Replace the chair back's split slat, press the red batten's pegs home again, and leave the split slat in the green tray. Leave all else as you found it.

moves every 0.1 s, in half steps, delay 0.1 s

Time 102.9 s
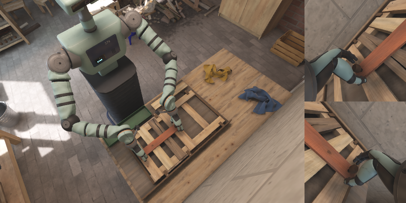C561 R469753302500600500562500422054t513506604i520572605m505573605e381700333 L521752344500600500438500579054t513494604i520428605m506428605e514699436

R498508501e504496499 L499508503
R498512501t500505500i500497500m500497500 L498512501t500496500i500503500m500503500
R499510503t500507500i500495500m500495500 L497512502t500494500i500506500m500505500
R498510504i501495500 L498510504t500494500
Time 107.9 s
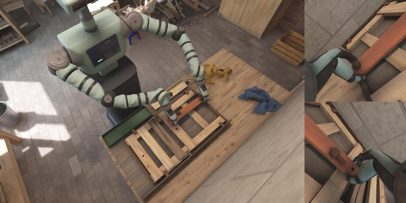C561 R515749352493600495562500421039t513514604i520566605m505566605e430691361 L567755393493600495438500579039t513487605i520435605m506435605e529691480

hold
hold
hold
hold
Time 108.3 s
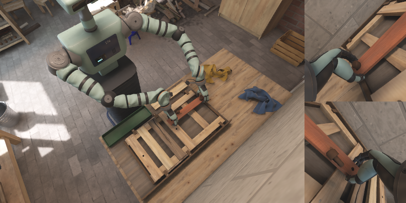C561 R515749352493600495562500421039t513514604i520566605m505566605e430691361 L567755393493600495438500579039t512487605i520435605m506435605e529691480

hold
hold
hold
hold
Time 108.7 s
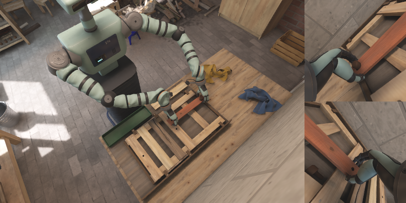C561 R515749352493600495562500421039t513514604i520566605m505566605e430691361 L567755393493600495438500579039t512487605i520435605m506435605e529691480

hold
hold
R496506501 L496504498
R496514501e506496506 L494512499
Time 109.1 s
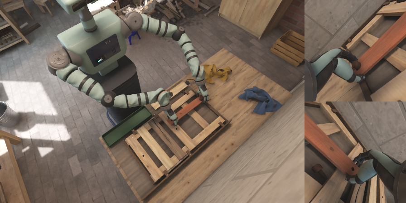C561 R515750352493600495562500421039t513514604i520566605m505566605e430692361 L567755393493600495438500579039t512487605i520435605m506435605e529691480

R496514501e508492504 L494514499
R497510499t502514498m500493498e506494506 L496512501
R496510501e506496506 L496510501
R496510501e506494506 L494510499t502486498m499507499
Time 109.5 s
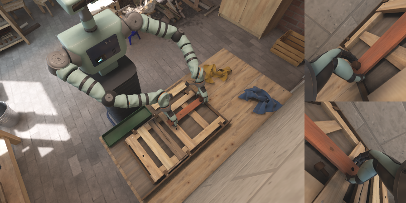C561 R515754352493600495562500421039t513514604i520565605m505566605e431691362 L566759393493600495438500579039t512487605i520435605m506435605e528693479

R496506501e506494506 L496506498
R496504501e506494506 L496504498
R497504499e506494506 L494504499
R497502499e506494506 L496502501
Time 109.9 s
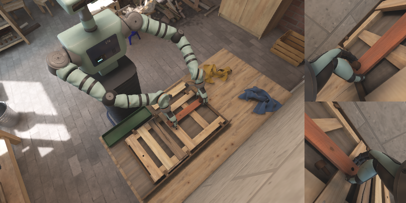C561 R515756352493600495562500421039t513514604i520565605m505565605e431690362 L566761392493600495438500579039t512487605i520435605m505435605e528694478

hold
L497498499
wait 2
Rt501507499i500497500m500497499 Lt501493499i500504499m500503499
Rt500501500i500499500m500499500 Lt500499500i500500501m500501500
Rt500499500i500501500m500501500 Lt500501500i500499500m500499500
Rt500498500i500502500m500502500 Lt500501500i500498500m500498500
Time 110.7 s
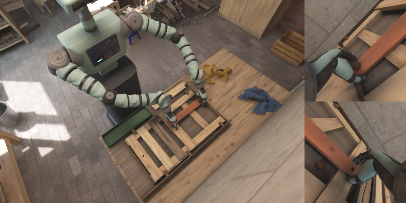C561 R515756352493600495562500421042t513512604i520566605m505566605e432689362 L566762392493600495438500579042t512489605i520434606m505435605e528694478

Rt500498500i500502500m500502500 Lt500502500i500498500m500497500
R496498501t500498500i500503500m500503500 Lt500502500i500497500m500497500
Rt500494500i500506500m500506500 Lt500506500i500493500m500493500
R496496501 Lt501505500
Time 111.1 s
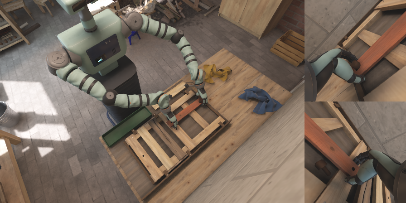C561 R515756352493600495562500422048t512509604i520570605m505570605e432689362 L566762392493600495438500579049t512491605i520430606m505430606e528694478

hold
hold
hold
hold
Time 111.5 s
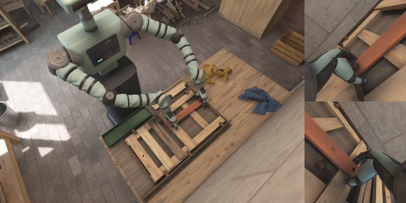C561 R515756352493600495562500421055t512505604i520573605m505573605e432689362 L566762392493600495438500579056t513495605i520426606m505426605e528694478

R496486501497494499500t500496500i500504500m500504500 L497486502t500504500i500496500m500496500
R496466501497486499500 L496470501
R494458494496474501500t500496500 L491458501502500496500
R489464488493462500500 L481450503504500495500
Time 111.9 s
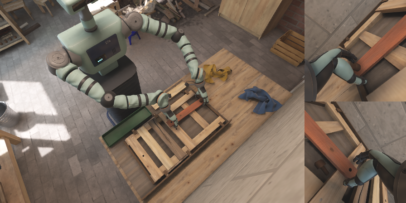C561 R514751351494599492571499429062t512502604i520577605m505577605e429688356 L566757393495600496438500579063t513498605i520423606m505423605e529692480

R487474480491452501500 L468450507507500493500
R486488476491448501500 L455458511508498490500
R484498472491448501500e471484457 L441474516508498490500
R484502472491448501500e469482461 L428492519509500489500
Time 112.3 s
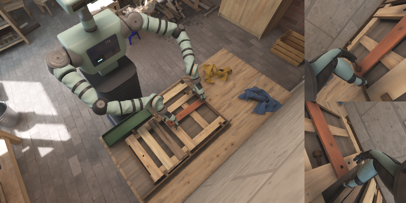C561 R512749346498598483592495461064t512501604i520577605m505577605e422684345 L557749395502600501437500578063t513498605i520422606m505422605e529689485

R484502472491448501500e472484466 L421504519511500488500
R483502471491446501500e476482471 L418506521513500487500e492516506
R483502471491446501500e481478475 L418506521511500488500
R484502472491446501500e487474480 L418504518511500488500
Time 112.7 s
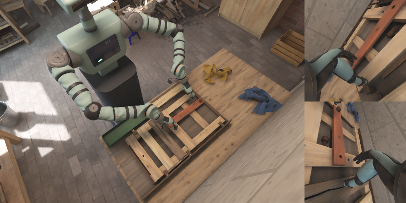C561 R509750339505597476600495502064t512501604i520577605m505577605e416680338 L539750400512599509437500578063t513498605i520422606m505422605e527693488

R482502473491446501500e494472484 L421504519511500488500
R483500471490448499500e495480489 L424506520511500488500
R486500471490450499500e489508495 L428504519511500488500
R485500474489452502500 L435504517509500489500
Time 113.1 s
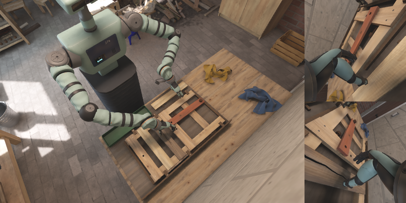C561 R507751332515595473591497541064t512501604i520577605m505577605e414677335 L523751405521596517438500578063t513498605i520422606m505422605e522700486

R486502478493458500500 L447504514508500490500
R488500486494468499500 L457502512507500493500
R491500494497480499500 L471500507
L488498503502500499500
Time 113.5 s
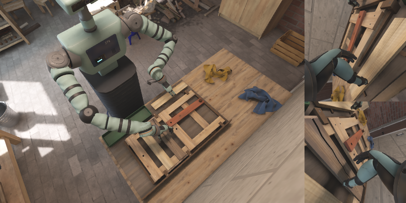C561 R505751329522594474578499562064t512501604i520577605m505577605e411684336 L514752407527594521438500578063t513498605i520422606m505422605e518707485

L497498502
R498496501
hold
hold
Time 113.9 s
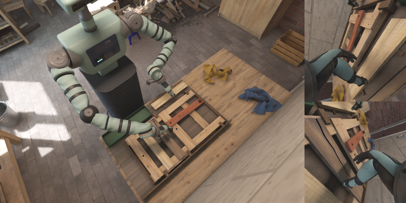C561 R505751329522594474578499563064t512501604i520577605m505577605e411684336 L514753407527594521438500578063t513498605i520422606m505422605e518707485

hold
hold
L498498501
hold
